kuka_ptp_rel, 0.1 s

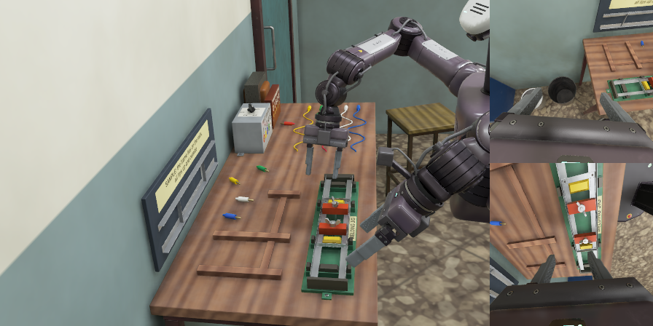R joints 117 35 -103 109 -64 23 77, 458 -27 181, 6 34 -94, -100 -5 -8, 60. L joints 100 140 -44 144 -83 30 -77, 266 438 302, 68 5 -73, -1 -100 -8, 110. Torso joints 693. Base. Camera 120 1236 854, 36 -82 -44, -93 -36 -9

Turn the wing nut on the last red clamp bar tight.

END
